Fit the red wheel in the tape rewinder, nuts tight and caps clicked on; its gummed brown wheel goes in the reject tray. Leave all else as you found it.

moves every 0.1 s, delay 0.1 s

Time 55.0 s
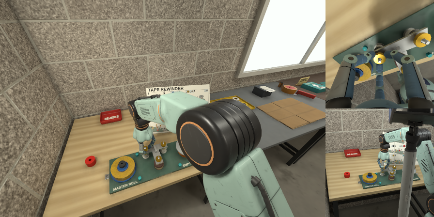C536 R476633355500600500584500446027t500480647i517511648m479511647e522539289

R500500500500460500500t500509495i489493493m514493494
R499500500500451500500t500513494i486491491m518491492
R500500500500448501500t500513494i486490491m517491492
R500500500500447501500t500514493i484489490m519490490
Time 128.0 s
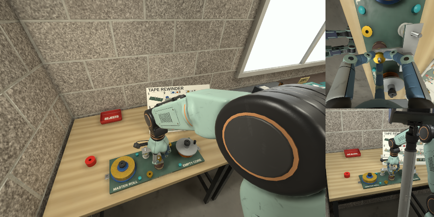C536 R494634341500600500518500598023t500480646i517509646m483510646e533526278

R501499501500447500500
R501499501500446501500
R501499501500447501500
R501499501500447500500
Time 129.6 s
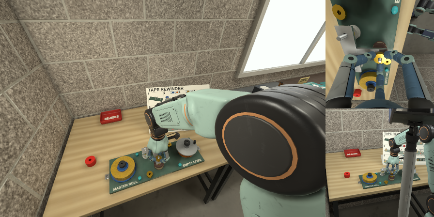C536 R494634341500600500493500400023t500481646i517510646m483511647e533526278

R500499500500466500500
R500499500500481500500
Rt500513494i481490489m518489490
Rt500511495i485491491m515491492
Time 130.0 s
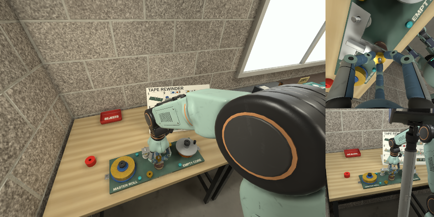C536 R495634341500600500534500406023t500481646i516510646m482510647e533526278

hold
Ri485491492m516491492
hold
hold
R500498500
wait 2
R500499500500502500500t500509496i487493494m513493494
R500499501500506500500t500503499i496497498m505497498
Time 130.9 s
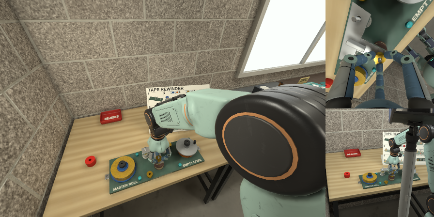C536 R495634341500600500533500406023t500481646i517510646m482510647e533526278

R500498500500516500500t500499500i501501500m499500500
R500499500501528500500t500497500i502502500m497501500
R500499500501540500500t500496500i503502500m496501500
R500500500500549500500
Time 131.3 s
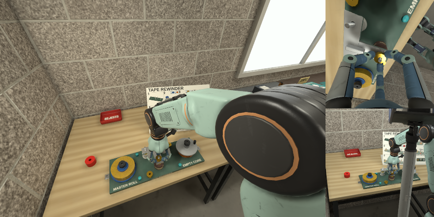C536 R494633341500600500510500400028t500479646i519511647m481512647e533526278

R500500500500553500500t500499500
R500500500500554499500t500499500i501501500
R500500500500554499500
R500500500500554500500t500499500
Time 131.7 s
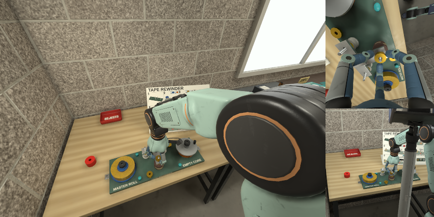C536 R494633341500600500429500429033t500476646i521512647m478513647e533526278

R500500500500554500500
R500500500500554500500t500499500
R500500500500554500500
R500500500500554500500
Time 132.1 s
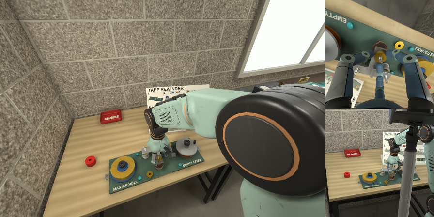C536 R494633341500600500400500504034t500475646i521513647m478513647e533526278

R500500500500554500500
R500500500500553500500
R500500500500554500500
R500500500500554499500
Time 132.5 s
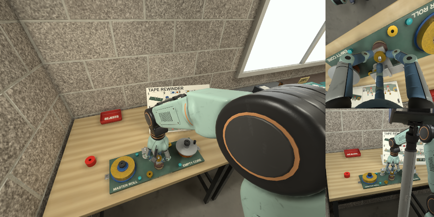C536 R494633341500600500435500576034t500475646i521513647m478513647e533526278

R500500500500553499500
R500501500501554500500
R500501500501554500500
R500500500500554500500
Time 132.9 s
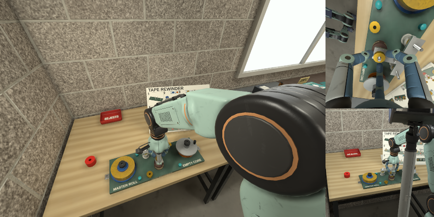C536 R494633341500600500501500600034t500475646i521513647m478513647e533526278

R500499500500553500500
R500500500500554500500
R500500500500554500500
R500500500500554500500
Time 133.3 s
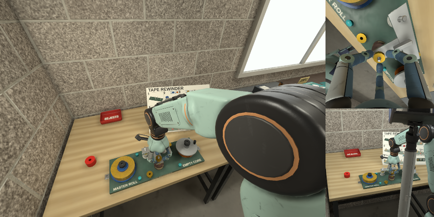C536 R494633341500600500580500560034t500475646i521513647m478513647e533526278

R500500500500554499500
R500500500500553499500
R500500500501553500500
R500500500501552500500
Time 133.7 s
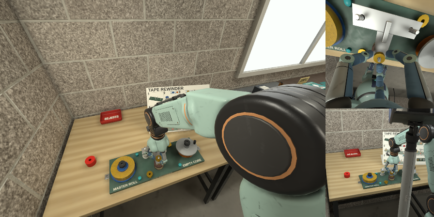C536 R494633341500600499600500493034t500475646i521513647m478513647e533526278

R500500500500545500500
R500500500500535500500
R500500500500519499500
hold
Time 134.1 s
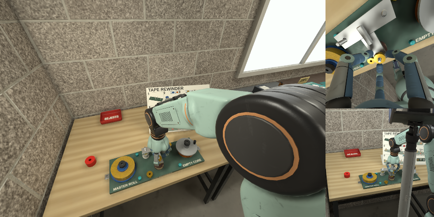C536 R495633341500600500573500432034t500475646i521513647m478513647e533526278

hold
hold
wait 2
R500501500
hold
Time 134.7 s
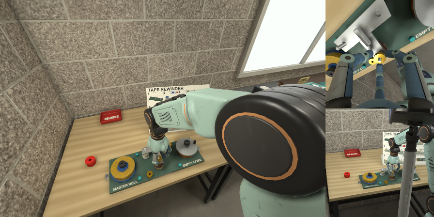C536 R494633341500600500569500428034t500475646i521513647m478513647e533526278

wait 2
Rt500504500i495497499m506497499
R500500500500499500500
R500500500500495501500t500504501i495497500
R500500500500489501500t500504500i496497500m500500499
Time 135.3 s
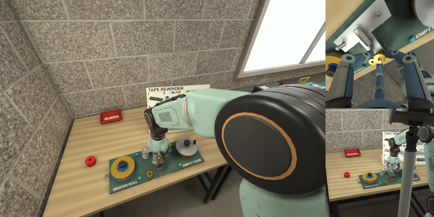C536 R494634341500600500571500429027t500478646i518511646m481511647e533526278

R500500500500480500500t500505500i501500500
R500500500500471500500t500504499i496497498m506497498
R500500500500460500500t500508496i489493494m514493494
R500500500500451500500t500512494i483490491m519490492
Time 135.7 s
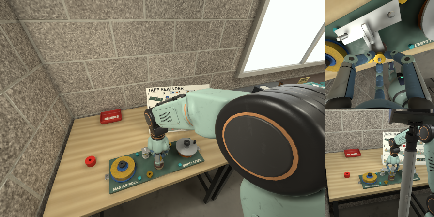C536 R494633341500600500591500459026t500480647i517511647m480511646e533526278

R500500500500447500500t500513493i484490491m519491491
R500500500500447500500t500514493i482489490m520490490
R500500500500447500500t500516492i480488488m522489488
R501499500499447500500t500517492
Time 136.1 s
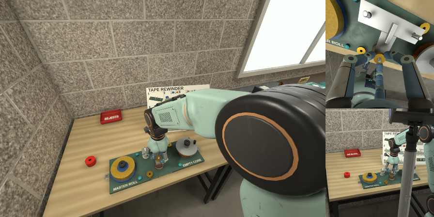C536 R494634341500600500593500537023t500480646i516510646m482510646e533526278

R501499500499447500500i479488488
R501500500500447501500
R501499500500447501500
R501499501500446500500
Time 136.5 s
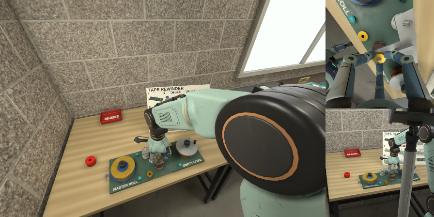C536 R494634341500600500538500592023t500480646i517509646m483510646e533526278

R500500501500446500500
R501499501500447500500
R501499501499447500500i478489487m520488488
R501500501499447500500
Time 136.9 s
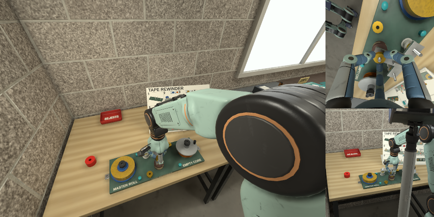C535 R494633341500600500468500595023t500480646i517509646m483510646e533526278

R501500501500446500500
R501499501500446500500
R500499501500447500500
R500500501500447500500
